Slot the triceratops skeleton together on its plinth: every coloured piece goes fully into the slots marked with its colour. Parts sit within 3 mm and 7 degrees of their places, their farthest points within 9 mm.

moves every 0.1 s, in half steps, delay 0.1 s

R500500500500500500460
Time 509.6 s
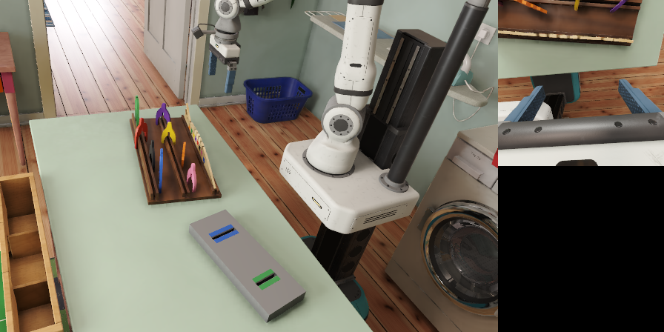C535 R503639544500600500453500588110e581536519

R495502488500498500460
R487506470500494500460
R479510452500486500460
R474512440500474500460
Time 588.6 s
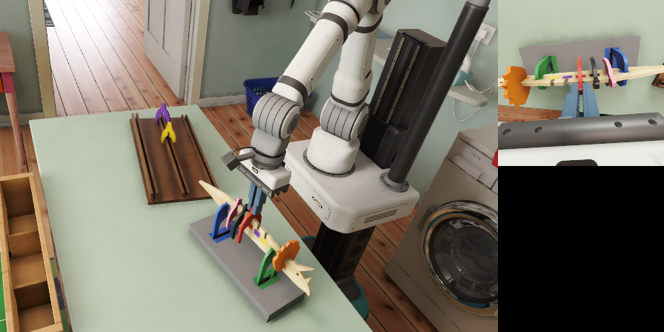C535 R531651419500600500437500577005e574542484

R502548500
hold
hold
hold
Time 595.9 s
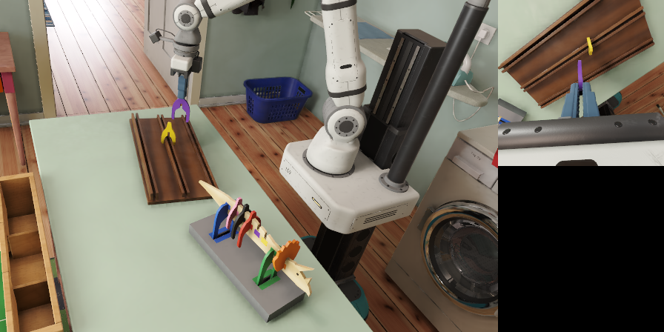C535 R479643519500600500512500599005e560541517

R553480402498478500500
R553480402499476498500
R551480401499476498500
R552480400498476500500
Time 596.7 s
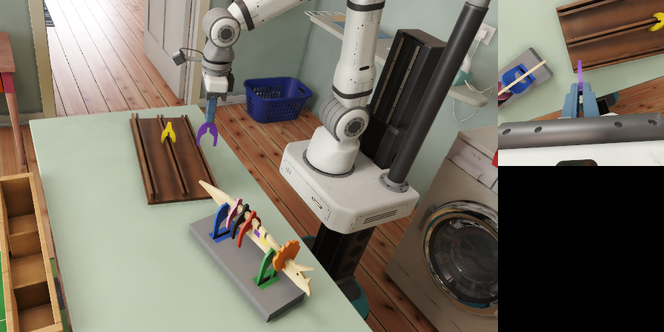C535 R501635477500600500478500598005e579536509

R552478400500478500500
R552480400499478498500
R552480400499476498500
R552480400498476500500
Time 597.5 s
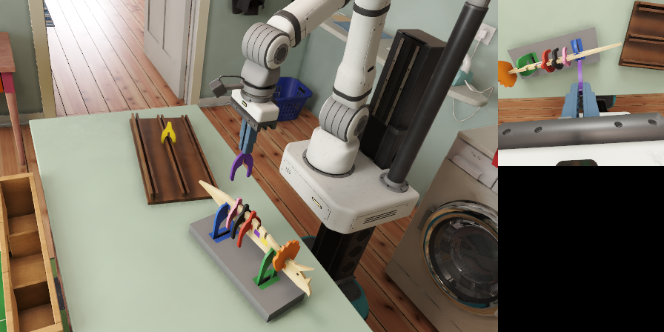C535 R523626436500600501447500585005e582536502

R549496403500482500500
R547506411498486500500
R533518434498492500500
R518526461
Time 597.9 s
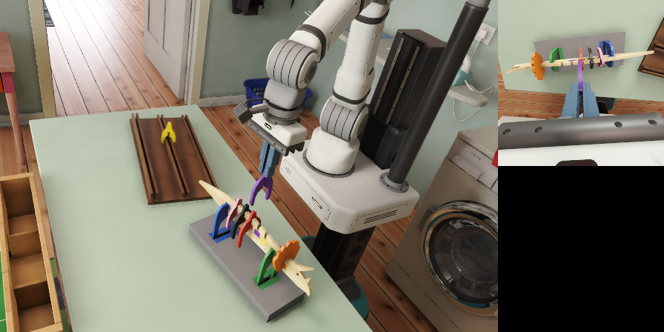C535 R534626417500600501437500578005e580538493

R506520483
hold
R500500500
hold
R500504500
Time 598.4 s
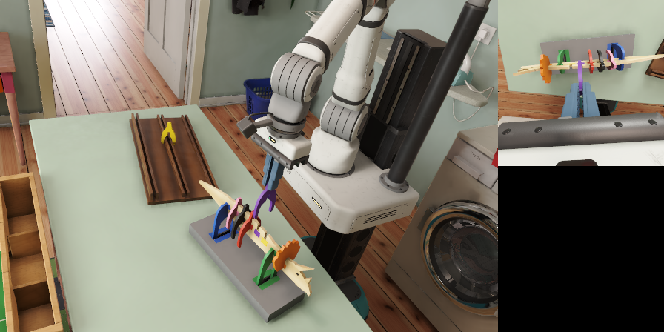C535 R535629414501600501437500577005e579539489

R500522502
R500546502
R498568500
R500578500
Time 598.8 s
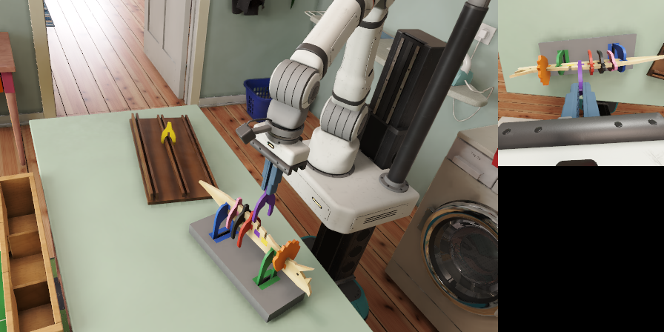C535 R535634414501600501437500577005e578540488

R500570500
R500552500
R500536500
R500526500
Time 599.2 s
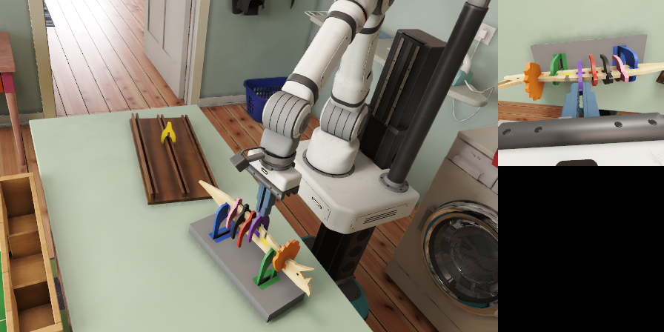C535 R535648414501600501437500577005e575542483

R500522500
R500520500
R500518500
R500522500
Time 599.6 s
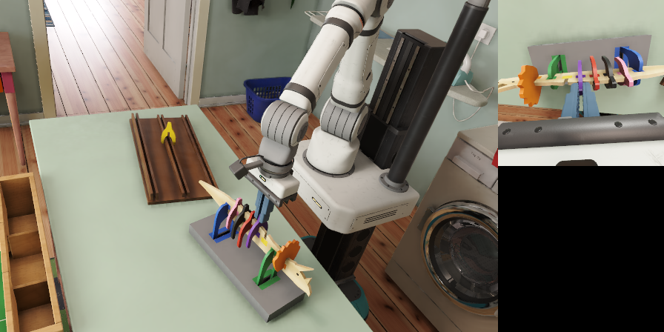C535 R535652414500600500437500577005e574543481

R500526500
R500530500
R500522500
hold
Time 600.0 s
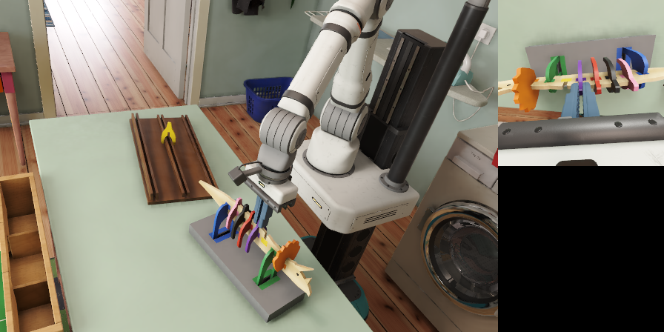C535 R535655414500600500437500577005e573544480

hold
R500510500
R500502500500500500510
hold
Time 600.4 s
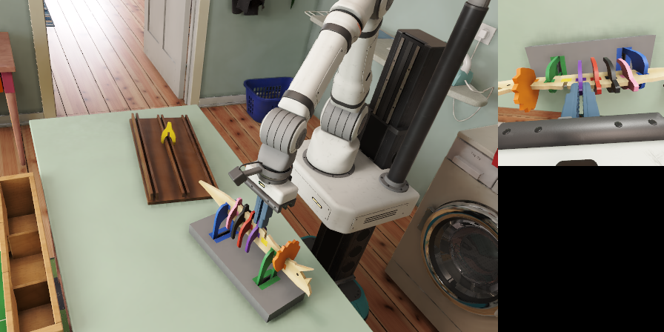C535 R535655414500600500437500577005e573544480

hold
R500498500
R500494500
R500474500
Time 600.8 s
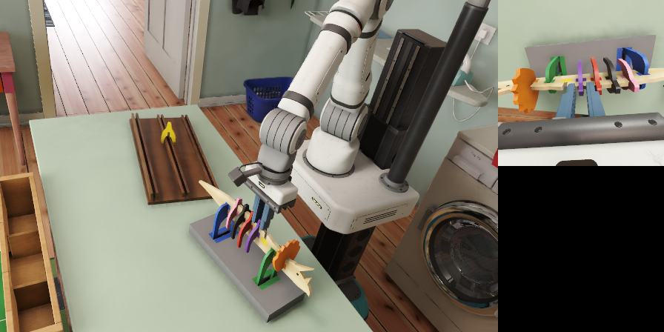C535 R535655414500600500437500577015e574544480

R499454506
R482446533500504500500
R464452563500506500515
R450472586500512500500
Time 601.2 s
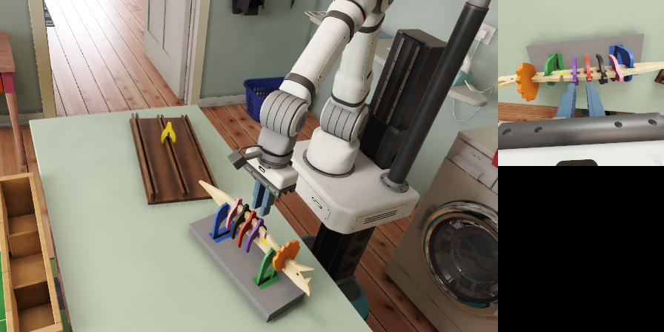C535 R533647418500600500438500578015e575541485

R445494598500516500500
R442510599500520500500
R442516601502520500500
R442518601502520500500
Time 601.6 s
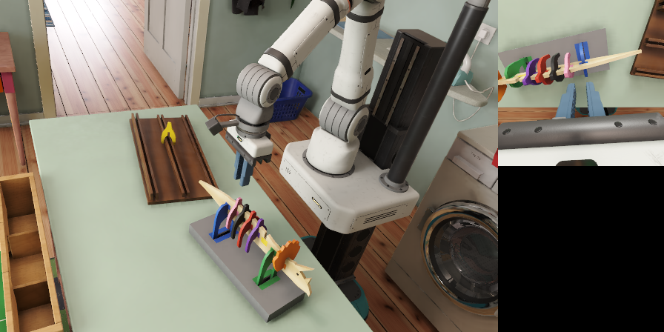C535 R521646438501600499448501585015e576539495

R442520601502520500500
R442520601502520500500
R442520601502520500500
R442520601501520502500
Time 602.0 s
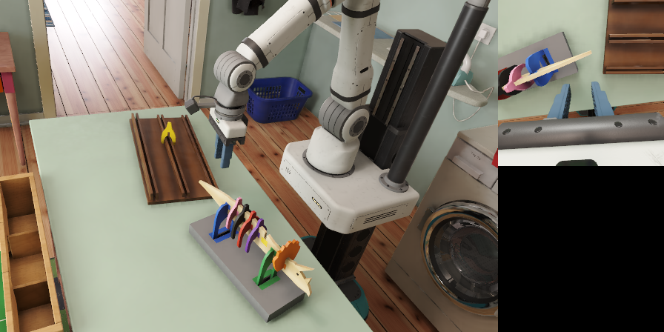C535 R509650459501600500461501592030e574538501

R441522603501520502500
R440522600500522500500
R440522600500522500500
R440520600502520500500
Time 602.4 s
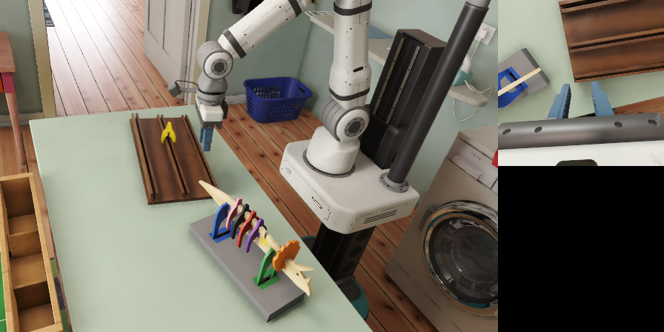C535 R497654480501600499475501597030e568539505

R442520601502520500500
R442520601502520500500
R439522602502520500500
R439520602502520500500
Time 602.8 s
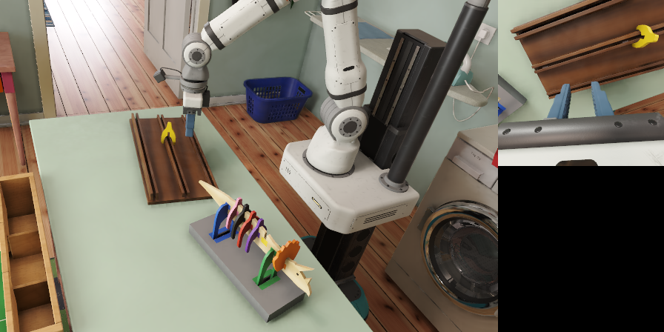C535 R486658501501600499489501599030e559541510

R440522600502520500500
R443524597502518500500
R449528588501514502500
R461530566
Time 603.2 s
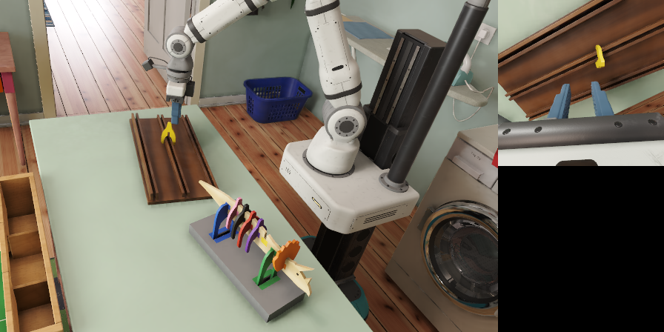C535 R474663522501600499503500600030e548546517

R475530541502504500500
R489518518
R497508505500500500500
R500500500
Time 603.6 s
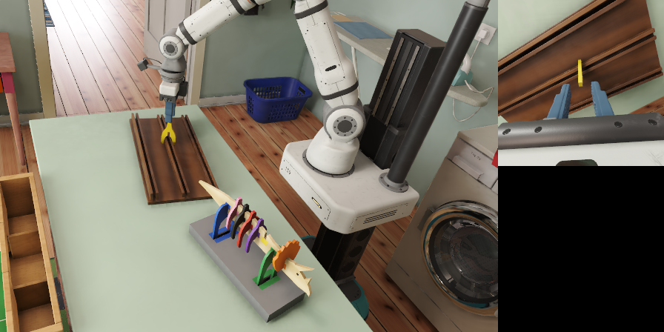C535 R469667529501600500505500600030e541550521

hold
hold
R500512498
R498526500
R498532500
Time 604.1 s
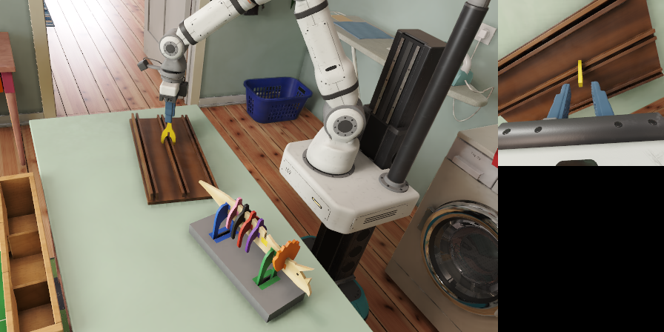C535 R470668529501600500505500600030e541551521

R500528500
R502516500
hold
hold
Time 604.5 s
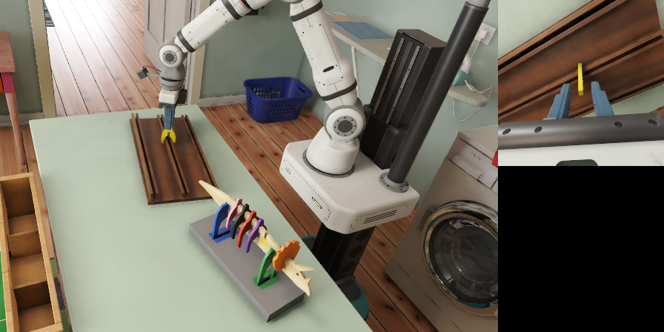C535 R469674529501600500505500600030e538553521

R500500500500500500470
hold
hold
hold
hold
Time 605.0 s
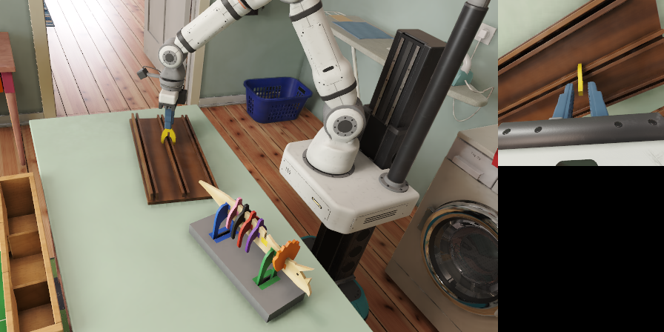C535 R469674529501600500505500600016e538553521

hold
hold
hold
R500494500
R500468500
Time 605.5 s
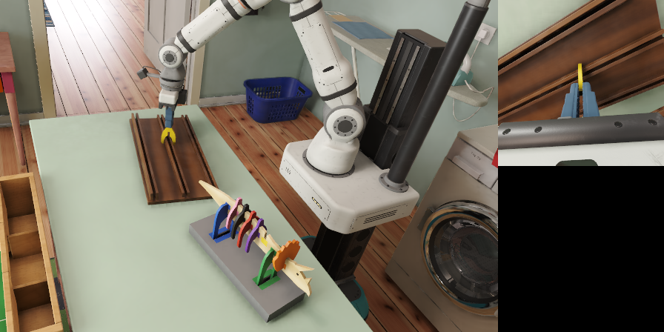C535 R469674529501600500505500600005e538553521

R503440495
R517424471500498500500
R532426444500494500500
R546440423500490500500
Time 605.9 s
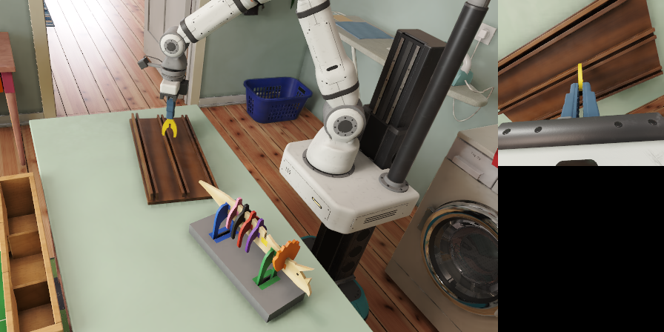C535 R471664527501600500505500600005e544548520

R553454410500486500500
R557464405500482500500
R558466401498482500500
R558468401499482498500
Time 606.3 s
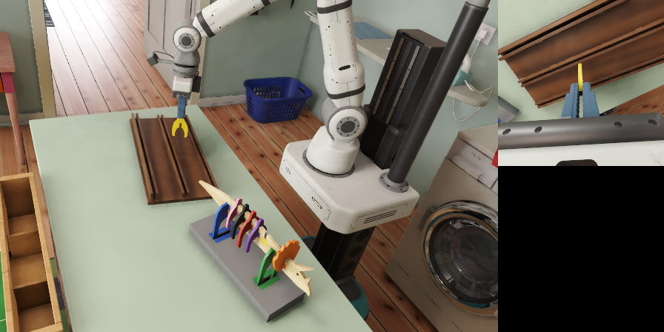C535 R481653509500600501495499600005e558542513

R557468403499482498500
R557468403498480500500
R558466401498480500500
R558466401500480500500
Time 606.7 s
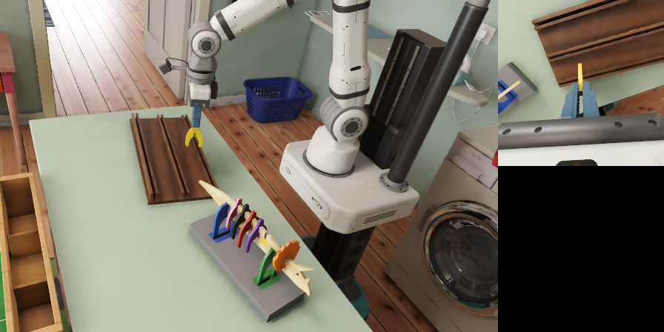C535 R493646489500600500482500598005e569538508

R558468401500482500500
R557468403498482500500
R557466403499482498500
R556466401499480498500
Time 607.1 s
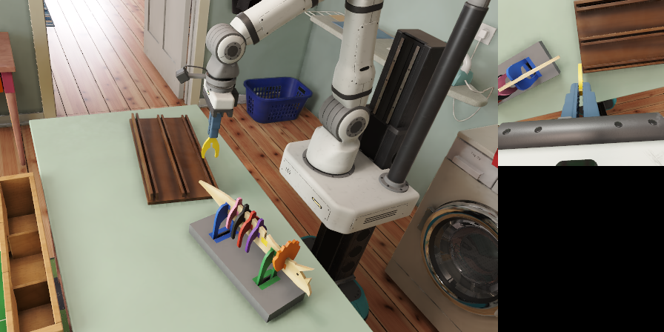C535 R505639468500600501468499595005e578537506

R556468401498480500500
R556468401498482500500
R556466401498482500500
R558468401500482498500
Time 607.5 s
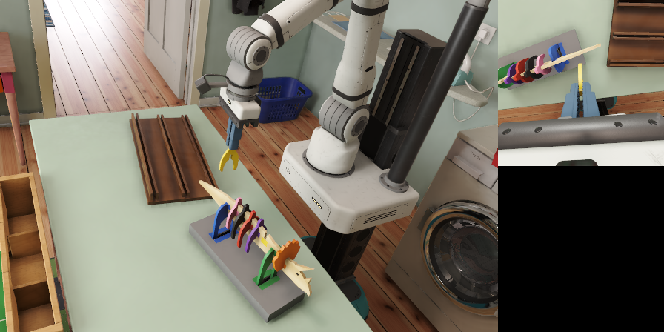C535 R517632448500600500456500590005e581536504

R558470399500480498500
R558472399498480500500
R556480399498482500500
R555498404498486500500
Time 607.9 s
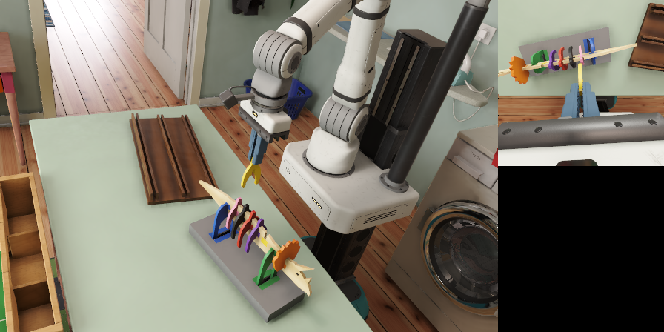C535 R529626427500600501444499583005e581537498

R549518411499488498500
R533534440499492498500
R516538469
R504526491
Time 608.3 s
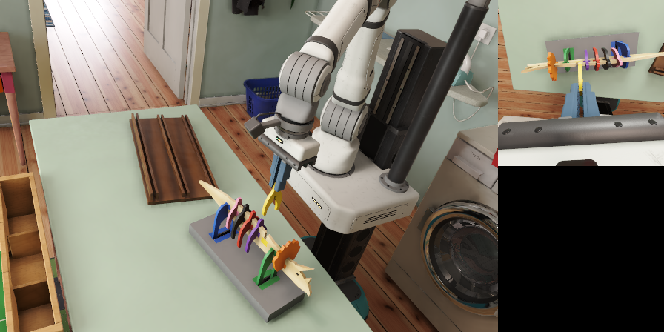C535 R538628410501600501437500577005e580540488

hold
hold
hold
R500522500
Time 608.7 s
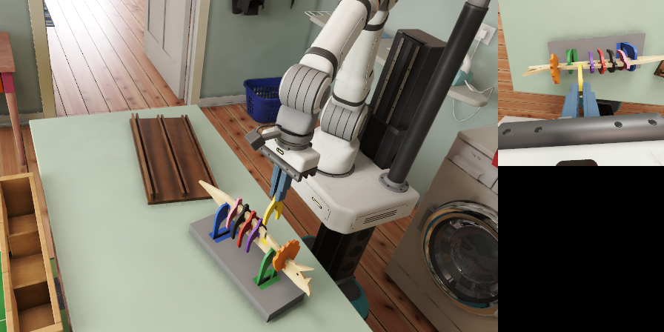C535 R539632409501600500437501577005e579540486

R500544500
R500564500
R500570500500500502500
R500562502
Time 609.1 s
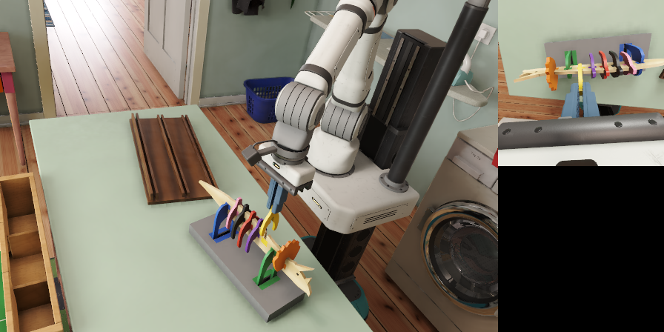C535 R539642409501600500437500577005e578541484

R500548500
R500532500
R500526500
R500522500
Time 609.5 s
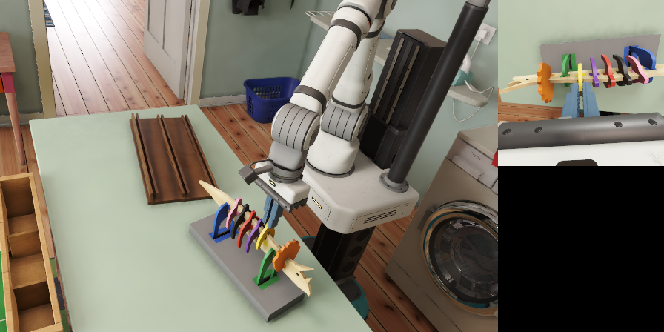C535 R539650409500600500437500577005e576543480

R498520500
R498518500
R498522500
R500532500
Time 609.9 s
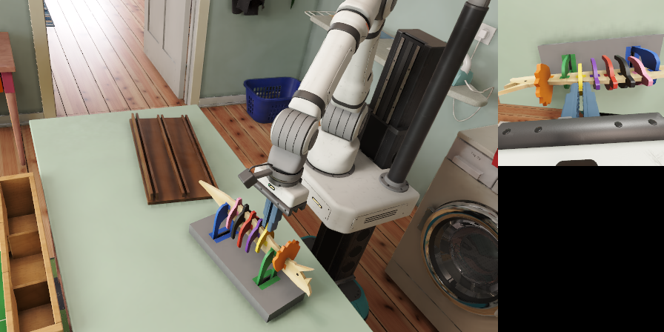C535 R539653409500600500437500577005e575544479

R502536500
R501522502
hold
hold
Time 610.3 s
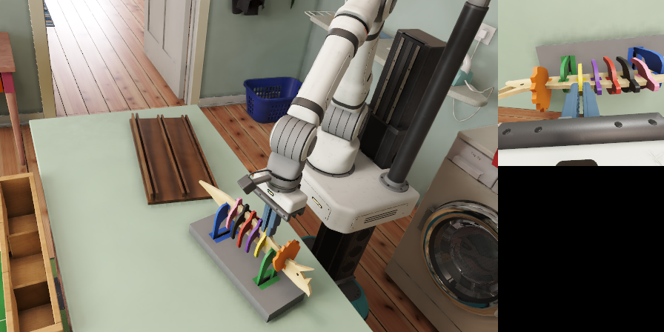C535 R539656409500600499437500577005e574544477

R500510500
R500502500500500500510
hold
hold
R500500500
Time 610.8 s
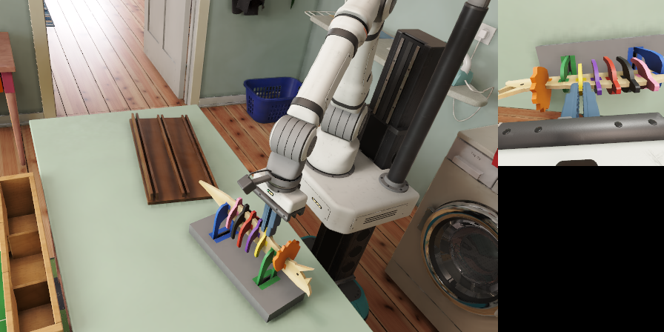C535 R539656409500600500437500577010e575544477

R500494502
R500480502
R500460500500500500540
R500434500500500500540
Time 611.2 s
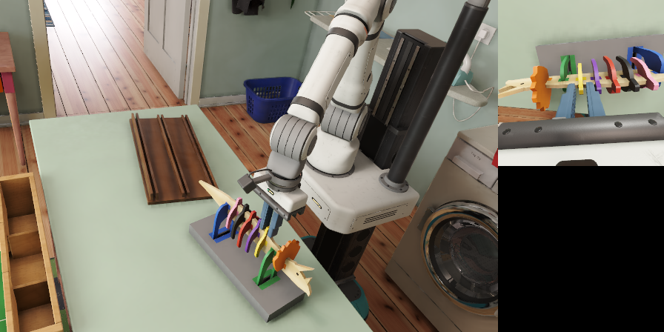C535 R539655409500600499437500577015e575544478

R500416500500500500540
R500410500500500500537
R502416500
R500434500
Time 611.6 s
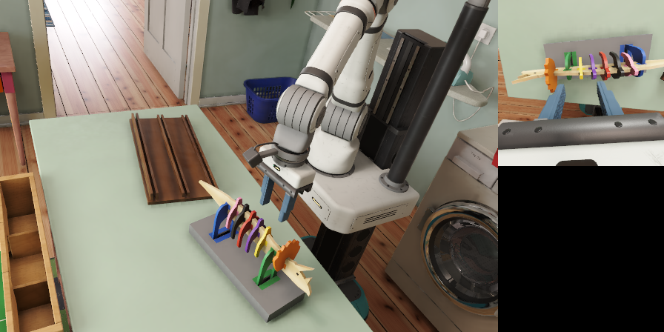C535 R539639409500600499437500577051e578541485

R500454500
R500478500
hold
R500500500
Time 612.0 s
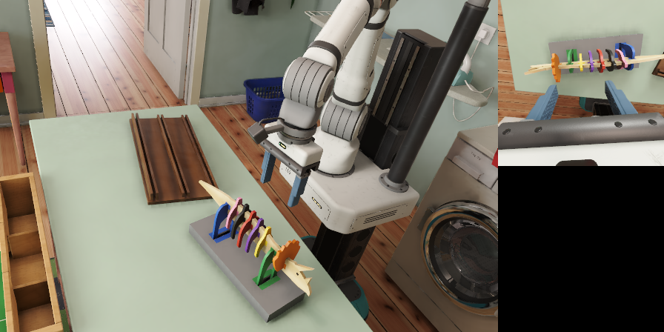C535 R539629409500600500437500577070e580540488

hold
hold
hold
hold
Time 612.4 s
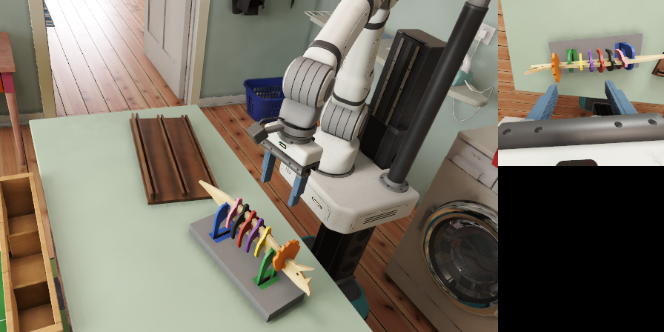C535 R539629409500600500437500577070e580540488

hold
hold
hold
hold
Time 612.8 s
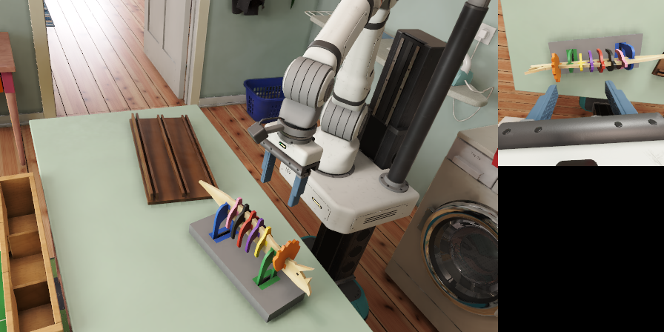C535 R539629409500600500437500577070e580540488

done
